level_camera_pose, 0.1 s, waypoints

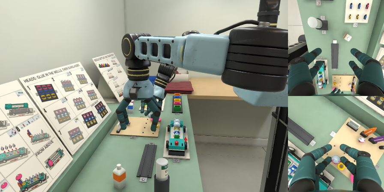R 12 349 916, -41 88 -22, -49 -1 87, 18, tips 18 -17 131, 19 17 131, -19 19 131, -19 -19 132. L -16 249 566, 0 100 0, -99 0 14, 69, tips 19 43 131, 19 -43 131, -19 -43 131, -19 43 131. Base. Camera 450, 0 28 96, 100 1 0
R503587479459588478451499587018t500500500i500500500m500500500r500500500 L496562391500600500401500514069t500500500i500500500m500500500r500500500 B500500500

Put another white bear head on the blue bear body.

R510584470466588467429499571018m500492497r500509497 L496562392500600500401500514070 B500499500
